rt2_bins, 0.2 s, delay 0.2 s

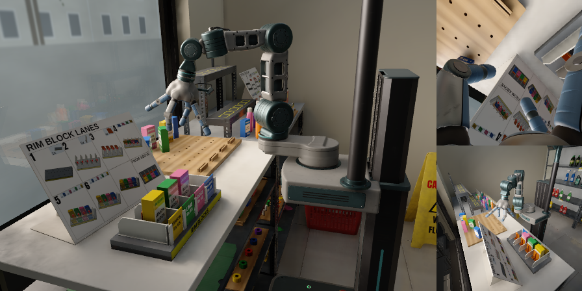R 537 154 1098, 28 2 -96, 9 99 5, 64, tips 0 -41 157, 124 0 139, 0 41 157, -123 0 139. Base. Camera 5 1202 1395, 32 -89 -31, -94 -33 -4

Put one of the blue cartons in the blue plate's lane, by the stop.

0 146 93 130 126 122 124 154 128 128 128 128 128 128 128 128 128 128 128 128 128 128 128
